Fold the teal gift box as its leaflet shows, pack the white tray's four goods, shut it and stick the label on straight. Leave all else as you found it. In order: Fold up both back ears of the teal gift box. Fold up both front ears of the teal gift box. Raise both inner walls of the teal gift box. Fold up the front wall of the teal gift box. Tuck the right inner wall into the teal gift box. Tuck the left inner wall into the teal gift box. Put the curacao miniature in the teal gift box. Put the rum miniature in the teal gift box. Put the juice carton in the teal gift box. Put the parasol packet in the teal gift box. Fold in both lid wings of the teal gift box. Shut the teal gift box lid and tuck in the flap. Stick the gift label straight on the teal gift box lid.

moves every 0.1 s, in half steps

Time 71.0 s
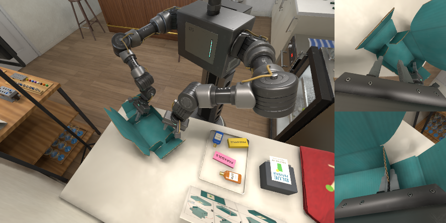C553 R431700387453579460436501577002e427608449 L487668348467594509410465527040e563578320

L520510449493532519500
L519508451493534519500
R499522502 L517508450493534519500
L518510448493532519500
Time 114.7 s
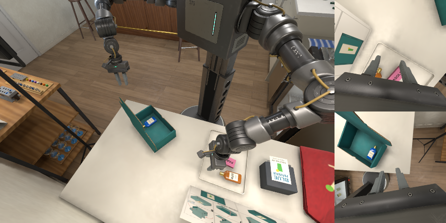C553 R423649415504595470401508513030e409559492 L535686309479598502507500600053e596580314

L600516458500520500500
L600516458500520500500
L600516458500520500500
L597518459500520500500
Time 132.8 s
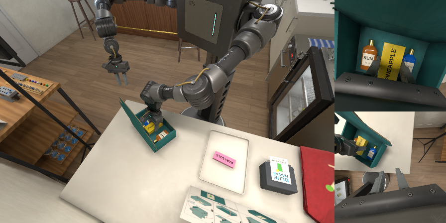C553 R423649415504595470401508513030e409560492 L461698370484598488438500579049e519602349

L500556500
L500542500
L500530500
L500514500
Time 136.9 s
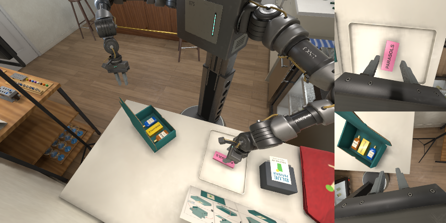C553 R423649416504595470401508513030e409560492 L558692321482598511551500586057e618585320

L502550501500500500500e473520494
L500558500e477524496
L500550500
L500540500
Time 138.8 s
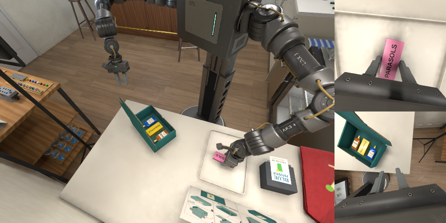C553 R423649416504595470401508513030e409560492 L558706321482598511550500586051e612591319

hold
L500500500500500500497
hold
L500500500500500500497
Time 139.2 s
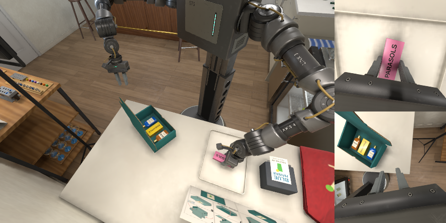C553 R423649416504595470401508513030e409560492 L558706321482598511550500586044e611591319

L497482501
L495454501
L477432500500494500500
L448428502500484500500
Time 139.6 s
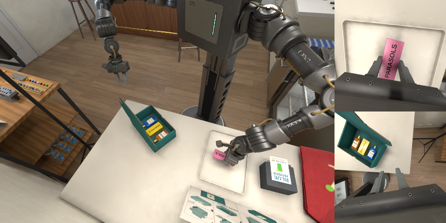C553 R423649415504595470401508513030e409560492 L555697321482598510548500588044e614588318

L419434504500476500500
L403446504500472500500
L396462505500470500500e422490483
L394474504500468500500
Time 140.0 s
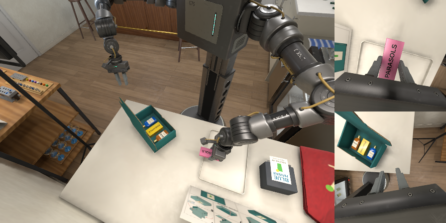C553 R423649415504595470401508513030e409560492 L535687322480598506530500596044e603585316

L391478504500468500500
L392478507500468500500
L393480514500466500500
L396482524500464500500
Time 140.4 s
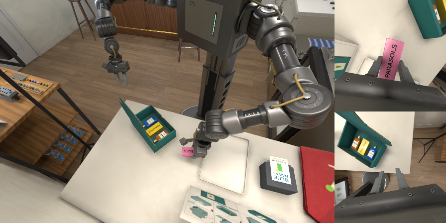C553 R423649415504595470401508513030e409560492 L513683324479598501506500600044e584585314

L400486537500464500500
L409490547500464500500
L416494558500462500500e402508522
L422496568500462500500e404506526
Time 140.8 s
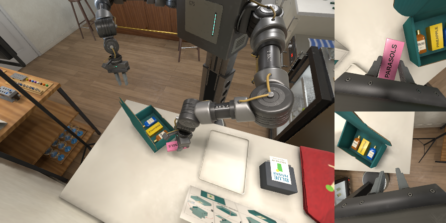C553 R423649415504595470401508513030e409560492 L495681334480598496480500598044e564587317

L427498575499462502500e402510534
L431500580499462502500
L433502584500462500500
L434502582500462500500
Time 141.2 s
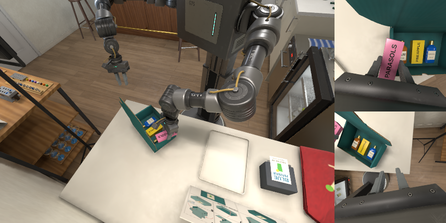C553 R423649416504595470401508513030e409560492 L481681350481598491455500589044e544589325

L433502581500464500500
L434504579500470500500
L434506575500478500500
L435508569500488500500
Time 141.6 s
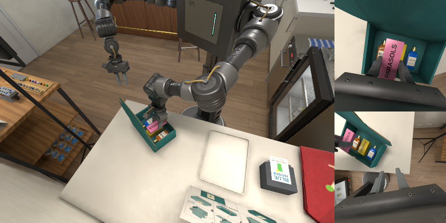C553 R423649416504595470401508513030e409560492 L467682366483598487439500579044e526593339

L449508549
L474504524
hold
hold
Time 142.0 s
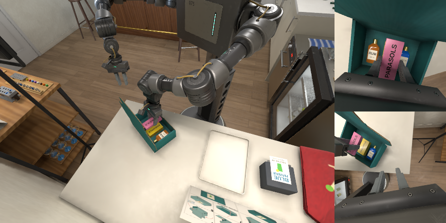C553 R423649416504595470401508513030e409560492 L462683371484598487438500579044e519594346

hold
hold
L498498499
L499498497
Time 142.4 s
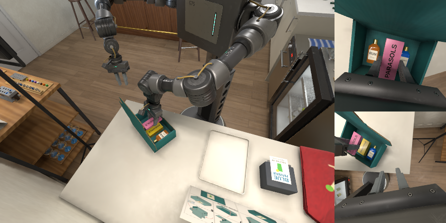C553 R423649416504595470401508513030e409560492 L462683370483598487439500579044e519594346

hold
hold
hold
hold
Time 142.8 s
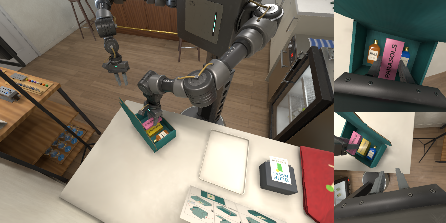C553 R423649415504595470401508513030e409560492 L462683370483598487439500579044e519594345

L499532502
L500562500
L502574501
L500562500
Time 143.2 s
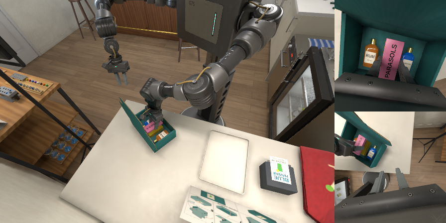C553 R423649416504595470401508513030e409560492 L462694370484598487439500579044e520600347

L502548501
L502534501
L500516500
hold
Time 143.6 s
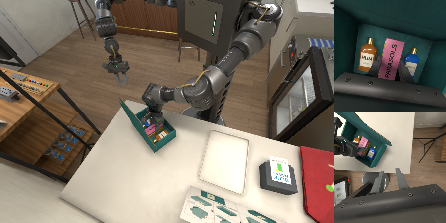C553 R423649416504595470401508513030e409560492 L462700370483598487439500579044e520605349

hold
L500500500500500500508
hold
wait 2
L502494501e496490500
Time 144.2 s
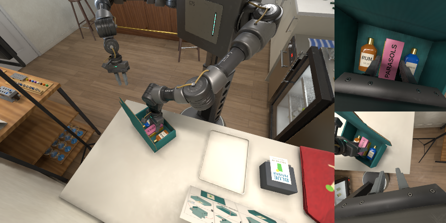C553 R423649416504595470401508513030e409560492 L462700370483598487439500579052e520605349

L503468502
L507436504
L513408501500502500500
L521400496500510500500
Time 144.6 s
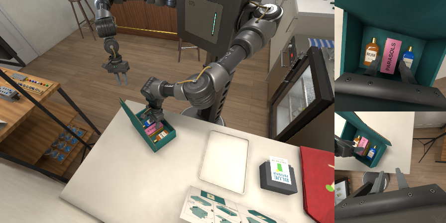C553 R423649416504595470401508513030e409560492 L464689371483598487439500579052e520597346

L530414476501522503500
L537434459501532503500
L542450448501536503500
L541452445500538504500
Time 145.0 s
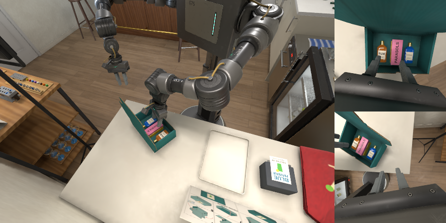C553 R423649416504595470401508513030e409560492 L470674364479597491455499589052e530587334

L543452446501540505500
L542452451502540504500
L541452450502538504500
L541454450500538504500
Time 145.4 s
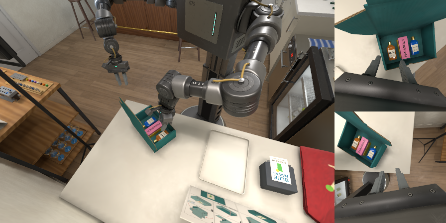C553 R423649416504595470401508513030e409560492 L479664353474597498482497598052e546580323

L533458450500538504500
L526462455500538504500
L516468461501538505500e549472482
R498500499500496500500 L508472466501538505500e537476487
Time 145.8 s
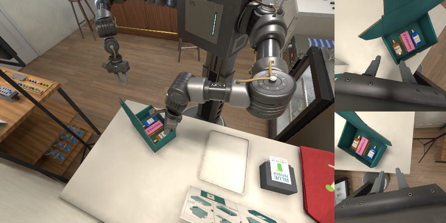C553 R423649415504595470401508513030e409560492 L484657345471596505505497600052e559575318

R496498486499484502500 L503476467500540504500
R493498473496472502500 L499480469500540504500
R490498464494464503500 L496484470500540504500
R489496464494464503500 L495484469501538505500
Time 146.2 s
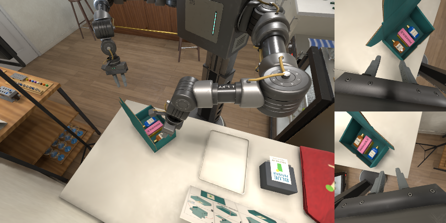C553 R422649411508595469400507497030e410559489 L485652338471595514536497593052e563572317

R490496464494464503500 L495482472500538504500
R489496466494464503500 L495482472500538504500
R489496466494462503500 L495480472500538504500
R491496467495462504500 L495482472500538504500
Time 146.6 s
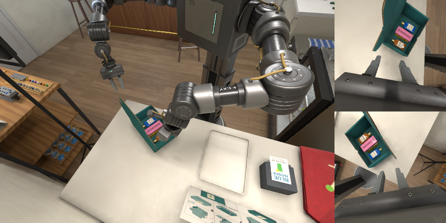C553 R419648404514594468404504471030e411559484 L483649332473594522559498580052e562569317

R492496465495462504500 L492484470500538504500
R491494463494464503500 L482486467501538503500
R490496464495464501500 L458496464501526503500
R490498469495466501500 L436506468501514503500
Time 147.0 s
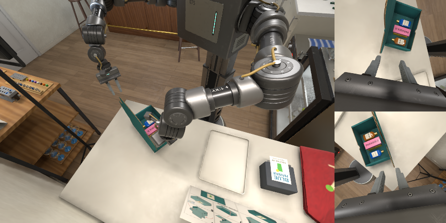C553 R418647397519593469414501450030e413559476 L481646326476593529576499565052e555566320

R493498480496478502500 L447508479
R495498493497490501500 L477504492498502499500
hold
hold
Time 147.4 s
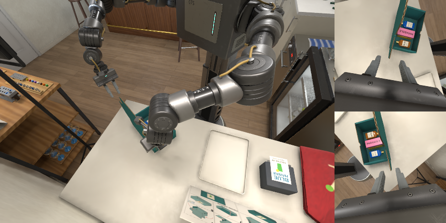C553 R416647394523593470421499438030e414559473 L472647322477593530579500562052e546566323

hold
hold
R498502499
R497502501 L497502501
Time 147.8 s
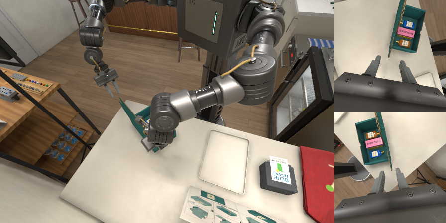C553 R417647394523593470421499438030e414559473 L473647322477593529579500562052e546566323

L500502500
R502500501
hold
hold
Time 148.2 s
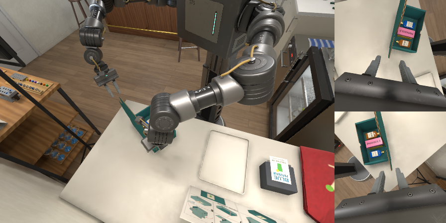C553 R417647394523593470421499438030e414559473 L473647322477593529579500562052e546566323

hold
R505526491 L492524509500500500478
R513550482500498500500 L487548518
R516564479 L485562522
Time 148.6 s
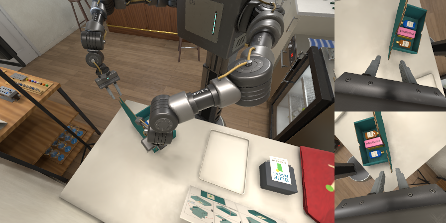C553 R418652393523593470422499438030e415562471 L472652324477593529579500562048e545569324

R515560478 L485560519
R514558480 L486558517
R513550485 L487552518
R509532492 L492532514
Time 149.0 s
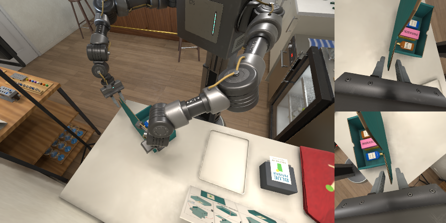C553 R421663388523593470422499438030e417570465 L469664328477593530579500562030e541577326

L497512505
hold
R500498500
hold
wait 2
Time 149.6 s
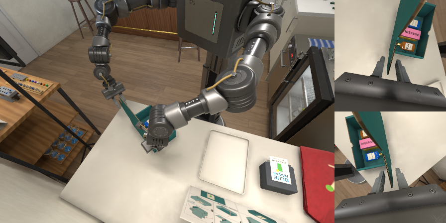C553 R421665388523593470422499438030e417572465 L468665328477593529579500562030e540578326

R500498500 L502498501
hold
R502498501
L500498500
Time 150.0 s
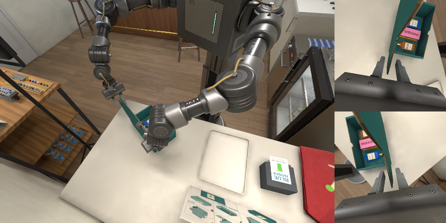C553 R421665388523593470422499438030e417572465 L469665328477593529579500562030e541578326

hold
hold
R500500500500500500470 L500502500500500500470
R501502498
hold
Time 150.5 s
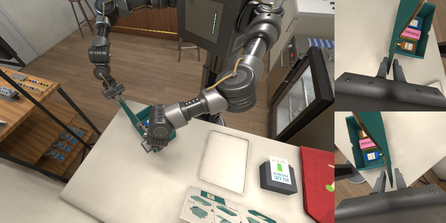C553 R421665388523593470422499438017e417572464 L468665328477593529579500562009e541578326

hold
hold
R502500501500502500500 L501500503500498500500
R505500503500516500500 L503502506500486500500
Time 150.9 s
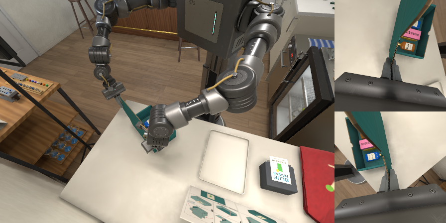C553 R421665388523593470421499439002e417572464 L468665328476593529578500563002e541578326

R509500505500530500500 L507502511500472500500
R512500507500538500500 L509502512501462498500
R513500505500540500500 L509502512503460499500
R513500505500542500500 L506500513502460501500
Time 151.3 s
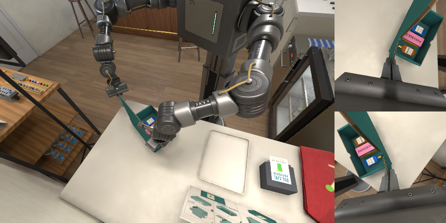C553 R424665389514593465408499462002e415573469 L470665330470593522559500581002e548580322

R514500504500542500500 L506500513502460501500
R515500502501540498500 L505500515502460501500
R515500502501540498500 L505500515503460499500
R515500502501540498500 L505500515503460499500
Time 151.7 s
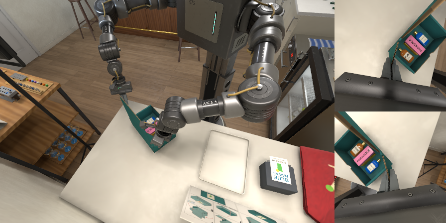C553 R426665390503592462401499490002e414575472 L471665333465593513534500594002e554583320

R516500500500540500500 L505500515502460501500
R516500500500540500500 L504500514500460500500
R517500498501540498500 L501500514502460501500
R515500497501540498500e510496474 L501500514503460499500
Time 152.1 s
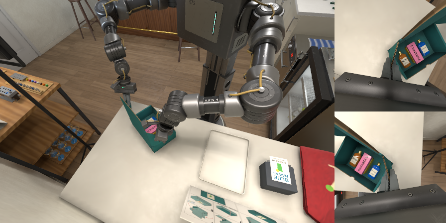C553 R429665390493592462402499518002e415576470 L472665336463593502507500600002e556585320

R515500495501540498500e512496470 L501500514500458500500
R515500495500540500500 L499500513500460500500
R515500495500540500500 L496500514500460500500
R515502495501540498500 L495502516500460500500
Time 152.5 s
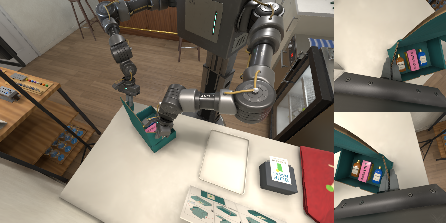C553 R432665389482592465411500545002e417576464 L472665338463593491478500598002e553586321

R513500494501540498500 L495500516500460500500
R513500494501540498500 L496500514500460500500
R513500494500538500500 L496500514500462500500
R512502491500538500500 L495502513500462500500
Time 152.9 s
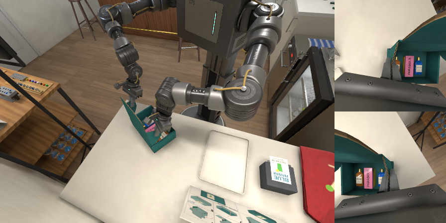C553 R434665387474592471426500568002e422577456 L471665341467593482452500588002e546587324

R512502491500540500500 L495502513500460500500e456488521
R512502491500540500500e534496453 L495502513499460502500e449470524
R513502494499536502500e537484452 L495502513498464503500e452462523
R514508499492524509500e527488465 L504508514492476509500e475486511
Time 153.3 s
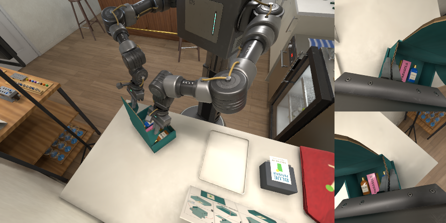C553 R436665386465591478447501585002e428577447 L470666344471592472431500572002e537583329

R518512508486510517500e522494474 L513512514485490519500e496506502
R520516514483500522500e524496475 L520516514483498522500e511526497
R519516515483500522500e529504470 L520516514483500522500e510530499
R517518514483498525500e538510462 L516518512481502521500e505534503
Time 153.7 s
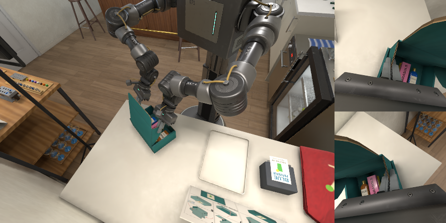C553 R440668388451581467448503586002e434576441 L473668346457581461429497571002e538586329

R515520513483498525500e547514455 L516518512481502521500e501534505
R517522514483498525500e553526452 L516518512481502521500
R515520513484498523500e560528452 L515516513482502520500
R511514509e542522471 L509510508489502512500
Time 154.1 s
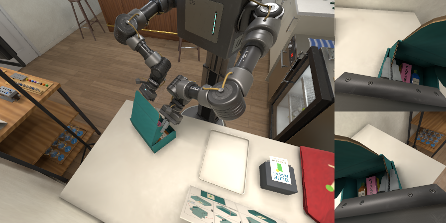C553 R443671391439567457446505584002e444580432 L477672349445568451431495572002e538594330

R504508505497500505500e520508486 L502504504
L499500502500500500500
hold
hold
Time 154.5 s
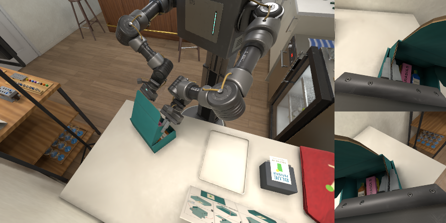C553 R443672391438566457446505584002e446581430 L477672349444567451431495572002e538595330

R502502501500500500540
R501502503500500500540
R501500503500500500540
R504494505500500500540
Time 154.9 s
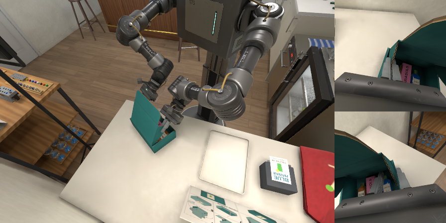C553 R443672391438566457446505584042e446581430 L477672349444567452431495572002e538595330

R524474514500500500529e533468475
R542454527501500498500e563432455
R533446542506504494500e540422475
R508454555511508488500e483428513
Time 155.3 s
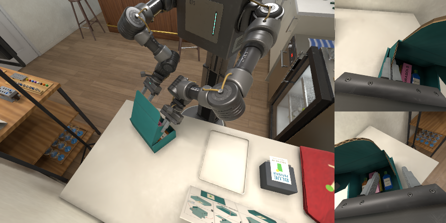C553 R450663397440569459447505585063e454571425 L477672349444567451431495572002e538595330

R468468564517510478500e420436558
R442484566517512471500
R444494553512514468500
R461498535504516465500
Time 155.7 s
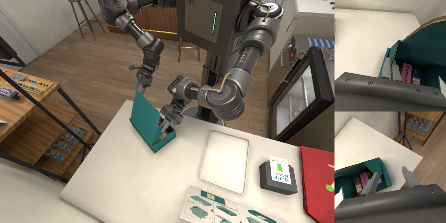C553 R440661409452583471456506590063e436561440 L476672349444567451431495572002e538595330

R482498515496518467500
R493500505490520469500
R497502501489520471500
R497502498487522470500
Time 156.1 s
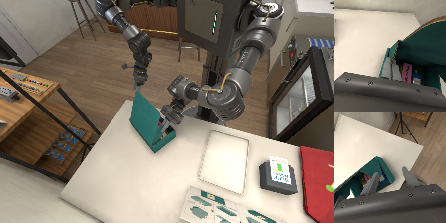C553 R439661410467590471472520594063e423560456 L477672349444567451431496572002e538595331

R495502497487522470500
R496502500488520468500
R496502500490520469500
R497502498489520471500
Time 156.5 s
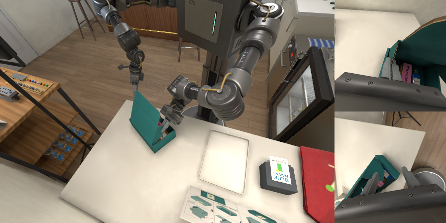C553 R438661409482593468492531595063e415564469 L477672349444567451431496572002e538595331

R497500498487522470500e476514558
R497500498487522470500
R497500498487520470500
R495500497489520471500
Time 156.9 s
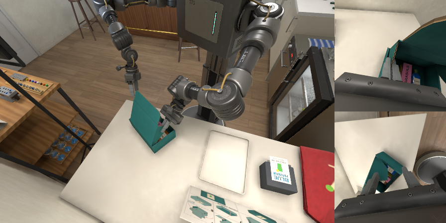C553 R437661409495592462511538592063e411567481 L477672349444567451431496572002e538595331

R495500497489520471500
R497500498487522470500
R495500497487522470500
R495498497487520470500
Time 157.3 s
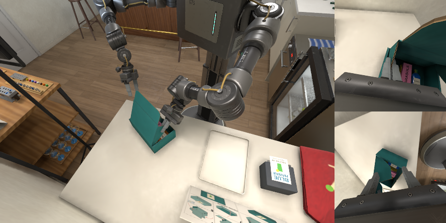C553 R436661408509588453535541584063e408573491 L477672349444567451431496572002e538595331

R495498497487520470500
R495498497489520471500
R495498497489520471500
R496498495489522471500
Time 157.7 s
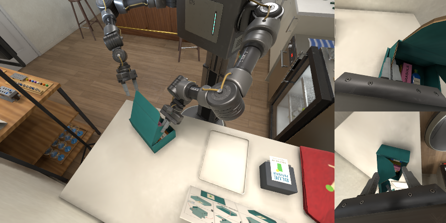C553 R435661407519581445555538575063e407579500 L477672349444567451431496572002e538595331

R493498496487522470500
R493498496487520470500
R496500491485518470500e503532534
R501502482478514474500e506538526
